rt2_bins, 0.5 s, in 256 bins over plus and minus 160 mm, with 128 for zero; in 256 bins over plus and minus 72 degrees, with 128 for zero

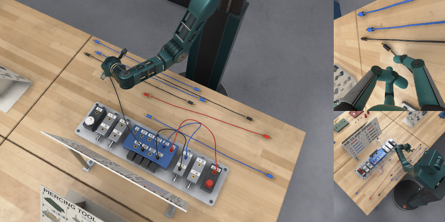R 387 -359 57, -20 -54 -82, 46 69 -57, 30, tips 0 30 107, 17 10 153, -18 10 152. Base. Camera 975 245 1233, -40 -19 -90, -46 89 2

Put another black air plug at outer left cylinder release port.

0 114 114 120 124 141 129 202 128 128 128 128 128 128 128 128 128 128 128 128
